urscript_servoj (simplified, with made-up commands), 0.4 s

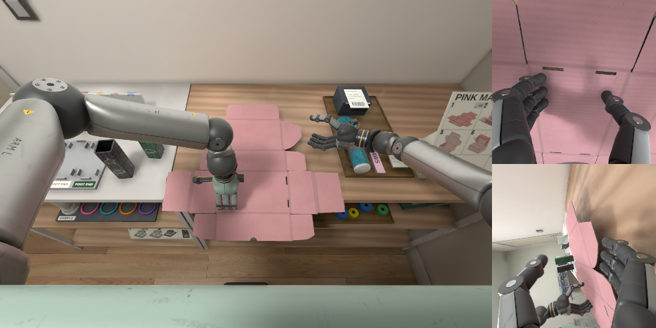R joints 49 48 -77 57 -8 48 -128, 687 -252 955, 48 84 -25, -12 -21 -97, 85, tips 0 -52 145, 23 50 147, 0 50 147, -23 50 147. L joints 82 19 -112 101 -65 -20 -10, 471 58 884, 14 -1 -99, 99 -1 14, 86, tips 0 54 145, 23 -51 147, 0 -50 147, -23 -50 147. Torso joints 849. Base. Head 0 56. Camera 124 -2 1564, 56 0 -83, 0 -100 0
right: servoj([0.8593, 0.8353, -1.3353, 1.0031, -0.1470, 0.8392, -2.2282])
right: rq_move(83)
right: set_thumb([0.000, -0.052, 0.145])
right: set_index([0.023, 0.050, 0.147])
right: set_middle([0.000, 0.050, 0.147])
right: set_ring([-0.023, 0.050, 0.147])
left: servoj([1.4332, 0.3247, -1.9610, 1.7577, -1.1338, -0.3484, -0.1695])
left: rq_move(81)
left: set_thumb([0.000, 0.054, 0.145])
left: set_index([0.023, -0.051, 0.147])
left: set_middle([0.000, -0.050, 0.147])
left: set_ring([-0.023, -0.050, 0.147])
set_torso([0.849])
set_base([0.000, 0.000, 0.0000])
set_head([0.0007, 0.9764])

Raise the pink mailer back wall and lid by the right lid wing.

right: servoj([0.8352, 0.7057, -1.3313, 0.9340, -0.1004, 0.7916, -2.2390])
right: set_index([0.023, 0.051, 0.147])
right: set_middle([0.000, 0.051, 0.147])
left: servoj([1.4214, 0.3195, -1.9878, 1.7999, -1.1212, -0.4614, -0.1281])
left: rq_move(80)
left: set_thumb([0.000, 0.053, 0.145])
left: set_index([0.023, -0.048, 0.147])
left: set_middle([0.000, -0.051, 0.147])
left: set_ring([-0.023, -0.052, 0.147])
set_base([0.000, 0.000, -0.0003])
